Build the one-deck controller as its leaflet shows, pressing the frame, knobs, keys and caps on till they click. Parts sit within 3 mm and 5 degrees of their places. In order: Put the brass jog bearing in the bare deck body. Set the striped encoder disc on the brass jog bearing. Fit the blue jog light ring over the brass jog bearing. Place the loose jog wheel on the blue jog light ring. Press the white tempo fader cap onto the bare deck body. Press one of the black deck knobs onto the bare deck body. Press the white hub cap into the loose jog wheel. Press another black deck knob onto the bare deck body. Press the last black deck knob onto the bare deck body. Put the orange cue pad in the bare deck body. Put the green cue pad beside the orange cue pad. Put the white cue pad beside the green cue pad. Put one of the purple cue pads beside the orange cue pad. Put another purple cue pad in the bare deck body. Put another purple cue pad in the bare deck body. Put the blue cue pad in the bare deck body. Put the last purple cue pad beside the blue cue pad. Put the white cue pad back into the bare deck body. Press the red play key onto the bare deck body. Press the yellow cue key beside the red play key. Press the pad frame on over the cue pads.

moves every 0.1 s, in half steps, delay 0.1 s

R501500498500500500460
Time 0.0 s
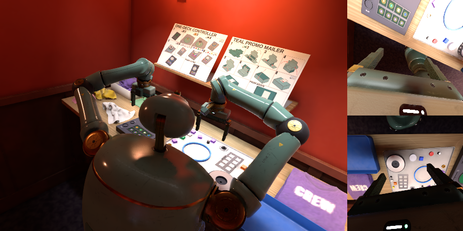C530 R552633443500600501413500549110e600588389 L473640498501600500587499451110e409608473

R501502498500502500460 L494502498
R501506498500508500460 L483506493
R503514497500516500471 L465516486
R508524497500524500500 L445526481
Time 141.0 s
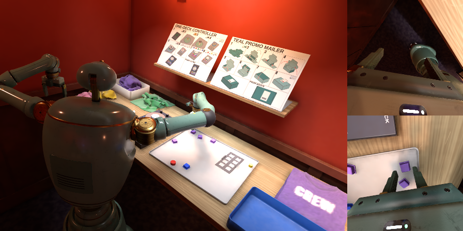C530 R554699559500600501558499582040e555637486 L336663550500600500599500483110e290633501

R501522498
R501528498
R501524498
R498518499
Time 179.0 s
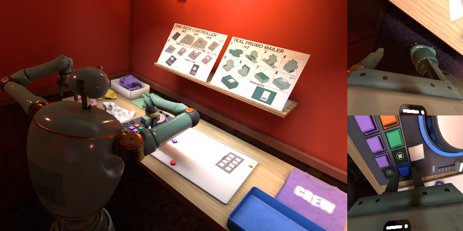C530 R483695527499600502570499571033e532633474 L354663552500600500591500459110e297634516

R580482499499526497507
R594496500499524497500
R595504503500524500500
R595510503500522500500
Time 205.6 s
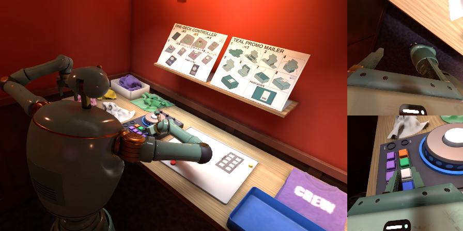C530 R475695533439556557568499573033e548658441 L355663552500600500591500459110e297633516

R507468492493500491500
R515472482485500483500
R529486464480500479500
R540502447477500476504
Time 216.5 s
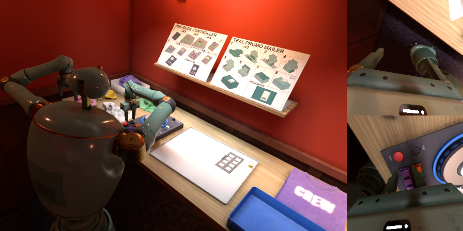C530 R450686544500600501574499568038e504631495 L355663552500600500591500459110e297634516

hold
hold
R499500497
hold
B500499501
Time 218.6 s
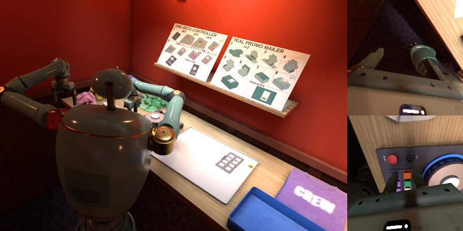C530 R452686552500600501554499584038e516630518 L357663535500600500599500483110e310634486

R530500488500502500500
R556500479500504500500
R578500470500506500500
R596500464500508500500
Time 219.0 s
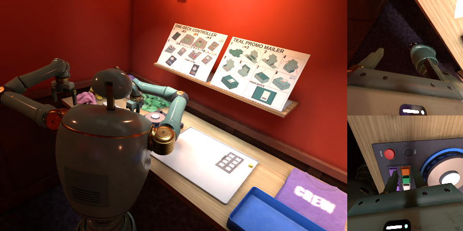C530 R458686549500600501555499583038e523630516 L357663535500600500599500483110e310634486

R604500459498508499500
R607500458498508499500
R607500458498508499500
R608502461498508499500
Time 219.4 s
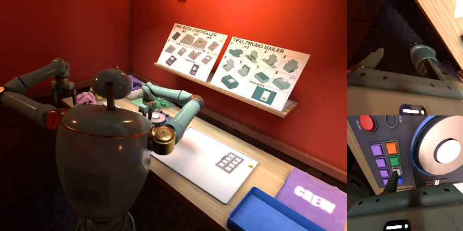C530 R479686542499600501560499580038e543630507 L357663535500600500599500483110e310634486

R608504461498506499500
R607506458499506497500
R607506458499508497500
R606506460498508499500
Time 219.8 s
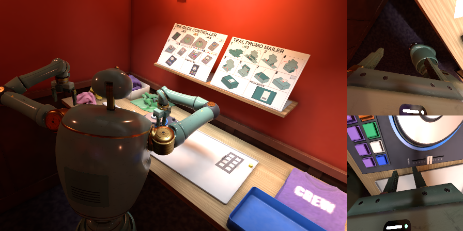C530 R501687533499600501564499577038e562631492 L357663535500600500599500483110e310634486

R606506460498506499500
R608504461498506499500
R608504461499508497500
R606506460499508497500
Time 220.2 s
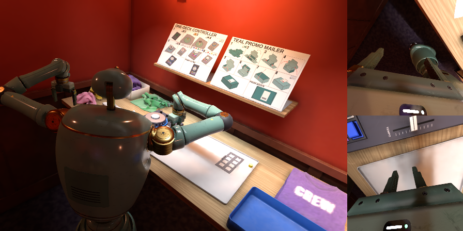C530 R524688525499600501567500574038e574634472 L357663535500600500599500483110e310634486

R605506462500506500500
R607506462500506500500
R608504461499506497500
R608506461499506497500
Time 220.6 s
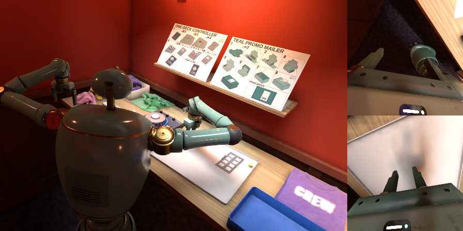C530 R546690517499600501571500570038e580639452 L357663535500600500599500483110e310634486

R608506461499506497500
R608506461498506499500
R607504462498506499500
R607506462499506497500
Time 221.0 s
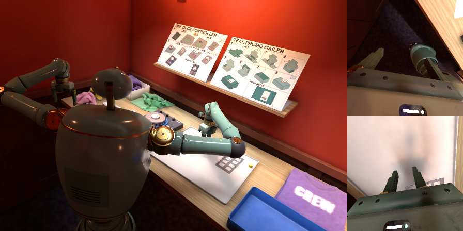C530 R568691509500600501574500567038e581645437 L357663535500600500599500483110e310634486

R608506461501506498500
R608506461501506498500
R610506461
R610506461499504497500e499508491
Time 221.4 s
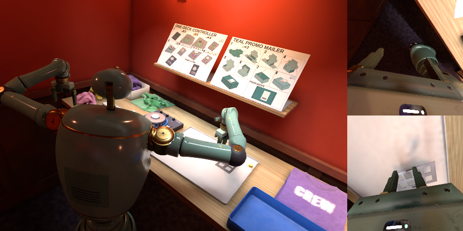C530 R591692500500600501577500564038e580648429 L357663535500600500599500483110e310634486

R610504461499506497500e500506500
R610504461
R607506462499504497500
R597506465501504498500
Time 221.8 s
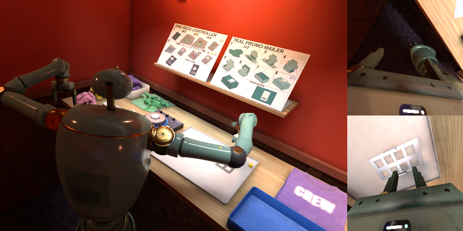C530 R613694492500600500579500562038e580649428 L357663535500600500599500483110e310634486

R583506470
R556514479499502497500
R532520489
R514522497
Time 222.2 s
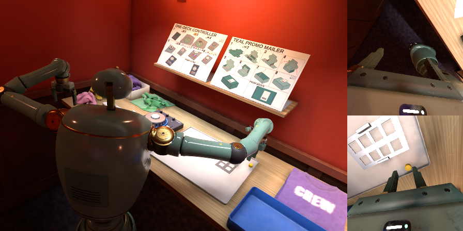C530 R630696486500600500580500560038e581647433 L357663535500600500599500483110e310634486

R504516500
R500508500
hold
hold
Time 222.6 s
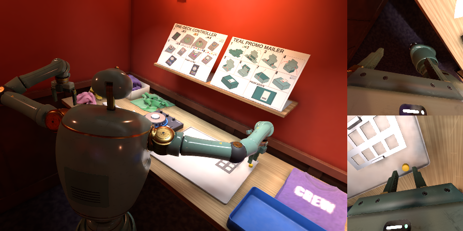C530 R631700486501600500580500560038e581647434 L357663535500600500599500483110e310634486

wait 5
R502504501
R503512503500502500500
R501520503
R500524500
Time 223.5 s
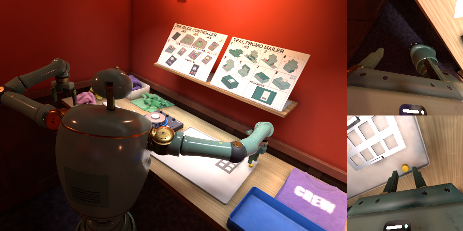C530 R632701486501600500581500559038e581647434 L357663535500600500599500483110e310634486

R499522497
R499516497
R501510498
R500506500
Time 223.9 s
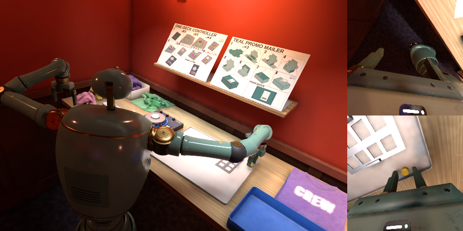C530 R632705486501600500581500559038e581647434 L357663535500600500599500483110e310634486

hold
hold
R501500498500500500462
hold
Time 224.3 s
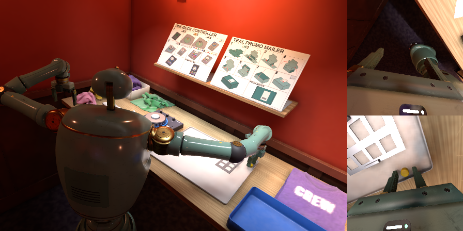C530 R632706486501600500581500559038e581647434 L357663535500600500599500483110e310634486

hold
hold
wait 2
R498492499
R496486500
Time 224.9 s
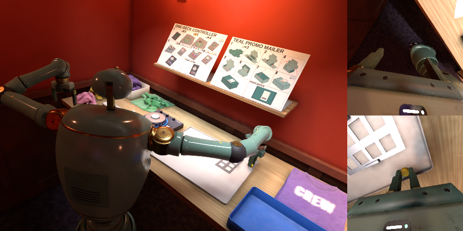C530 R632706486501600500581500559020e581647435 L357663535500600500599500483110e310634486

R483472506
R462462515
R431464527
R409476535
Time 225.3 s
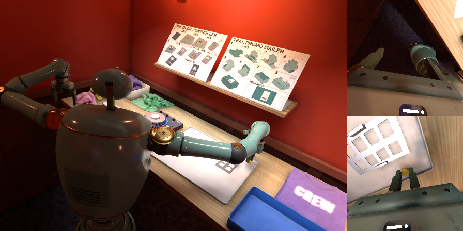C530 R626700488501600500581499559020e581647432 L357663535500600500599500483110e310634486

R397484539
R394486540e498508493
R391488541501500503500
R391488543
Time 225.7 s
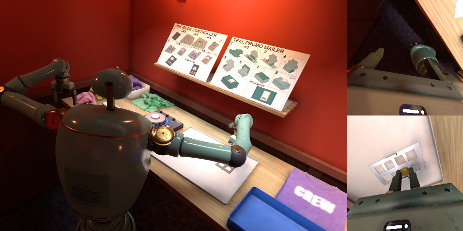C530 R605697497502600500581499559020e580648429 L357663535500600500599500483110e310634486

R391490541
R391488541
R393488542
R393488542
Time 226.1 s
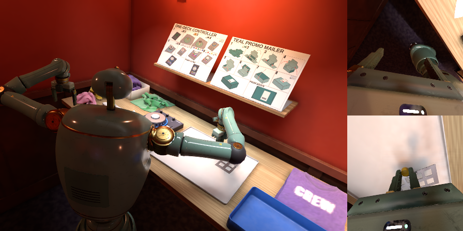C530 R583694506502600500581498559020e581647432 L357663535500600500599500483110e310634486

R393488542
R391488541
R393488542e498472570
R393488542e493468577
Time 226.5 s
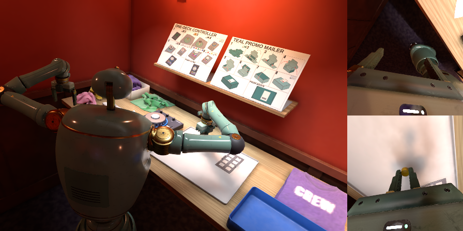C530 R560692515501600501581499559020e581643444 L357663535500600500599500483110e310634486

R393486542e487468583
R393488542
R393488542
R393488542
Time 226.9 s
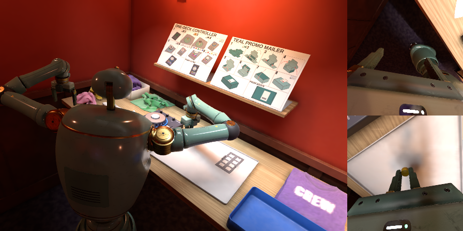C530 R538689524501600501581499559020e578637461 L357663535500600500599500483110e310634486

R393488542
R393488542
R393488542
R391488543
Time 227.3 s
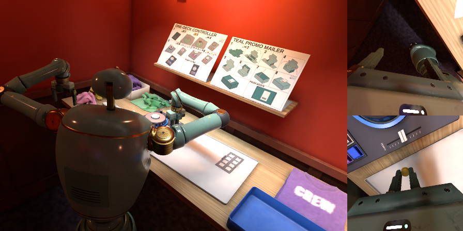C530 R516687533501600501581499559020e570633480 L357663535500600500599500483110e310634486

R391488543
R393488544
R393490542
R393494542
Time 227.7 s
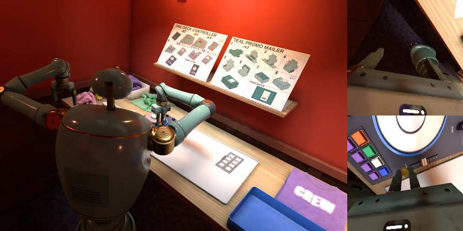C530 R494684542501600501581499559020e555631498 L357663535500600500599500483110e310634486

R391498543
R391502543
R393510542
R396520541
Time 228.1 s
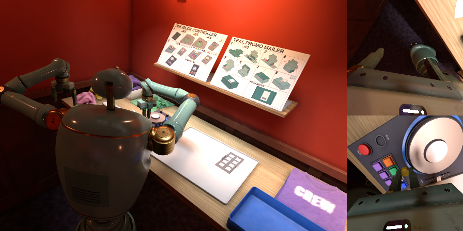C530 R471684551501600500581499559020e536630512 L357663535500600500599500483110e310634486

R406526538
R419526533
R446526522
R472528511
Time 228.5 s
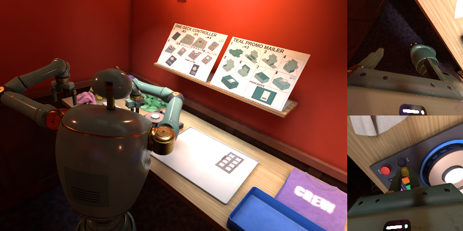C530 R453689558500600500581500559020e516633518 L357663535500600500599500483110e310634486

R490522505
R496516500
R498508499
R501504498
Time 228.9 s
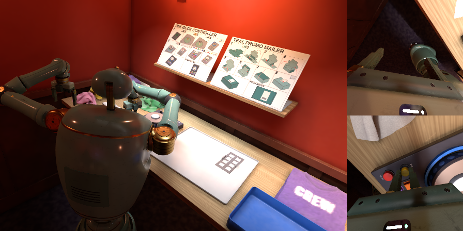C530 R451694559500600501581500559020e512636519 L357663535500600500599500483110e310634486

R501502498
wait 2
R500498500
R500500500
R501506498
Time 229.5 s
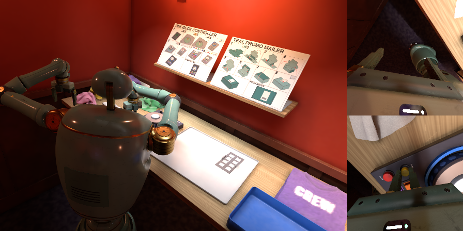C530 R451694559500600501581500559020e512636519 L357663535500600500599500483110e310634486

R501514498
R501514498
R501510498
R501508498
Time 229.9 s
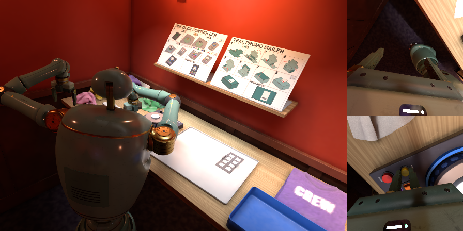C530 R451696559500600501581500559020e512638520 L357663535500600500599500483110e310634486

R500510500
R500510500
R500514500
hold
